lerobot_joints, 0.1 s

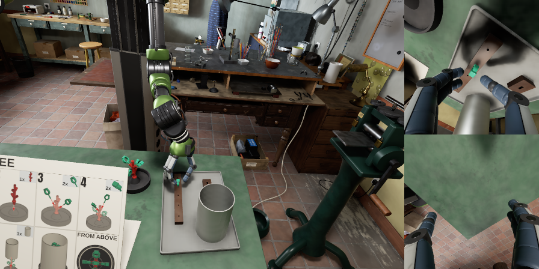R joints 0 65 13 13 -115 20, 700 -197 203, 1 0 -100, 95 -31 1, 126, tips 0 -75 146, 12 74 147, -12 74 147. L joints 28 11 82 -30 -86 -64, 525 493 59, 39 6 -92, -67 70 -24, 30, tips 0 24 145, 12 -22 147, -12 -24 146. Torso joints 783. Base. Camera 1060 661 631, -82 -16 -56, -25 97 9
{"right_j1.pos": -0.1, "right_j2.pos": 64.9, "right_j3.pos": 12.5, "right_j4.pos": 12.7, "right_j5.pos": -114.9, "right_j6.pos": 19.5, "right_grip.pos": 100, "right_thumb_x.pos": 0.0, "right_thumb_y.pos": -74.9, "right_thumb_z.pos": 145.6, "right_index_x.pos": 11.5, "right_index_y.pos": 73.6, "right_index_z.pos": 146.7, "right_middle_x.pos": -11.5, "right_middle_y.pos": 73.6, "right_middle_z.pos": 146.7, "left_j1.pos": 27.5, "left_j2.pos": 10.9, "left_j3.pos": 81.8, "left_j4.pos": -30.0, "left_j5.pos": -85.8, "left_j6.pos": -64.4, "left_grip.pos": 24, "left_thumb_x.pos": 0.0, "left_thumb_y.pos": 24.5, "left_thumb_z.pos": 144.9, "left_index_x.pos": 11.5, "left_index_y.pos": -22.4, "left_index_z.pos": 146.5, "left_middle_x.pos": -11.5, "left_middle_y.pos": -23.7, "left_middle_z.pos": 146.2, "t1.pos": 783.2, "forward.pos": 0.0, "left.pos": 0.0, "turn_left.pos": 0.0}

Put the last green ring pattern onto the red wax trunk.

{"right_j1.pos": -0.1, "right_j2.pos": 65.1, "right_j3.pos": 12.2, "right_j4.pos": 12.7, "right_j5.pos": -114.8, "right_j6.pos": 19.5, "right_grip.pos": 100, "right_thumb_x.pos": 0.0, "right_thumb_y.pos": -74.8, "right_thumb_z.pos": 145.6, "right_index_x.pos": 11.5, "right_index_y.pos": 73.6, "right_index_z.pos": 146.8, "right_middle_x.pos": -11.5, "right_middle_y.pos": 73.6, "right_middle_z.pos": 146.8, "left_j1.pos": 27.5, "left_j2.pos": 10.9, "left_j3.pos": 81.4, "left_j4.pos": -30.0, "left_j5.pos": -85.2, "left_j6.pos": -64.5, "left_grip.pos": 18, "left_thumb_x.pos": 0.0, "left_thumb_y.pos": 20.5, "left_thumb_z.pos": 145.0, "left_index_x.pos": 11.5, "left_index_y.pos": -17.4, "left_index_z.pos": 146.5, "left_middle_x.pos": -11.5, "left_middle_y.pos": -20.6, "left_middle_z.pos": 146.2, "t1.pos": 783.2, "forward.pos": -0.1, "left.pos": 0.0, "turn_left.pos": 0.0}
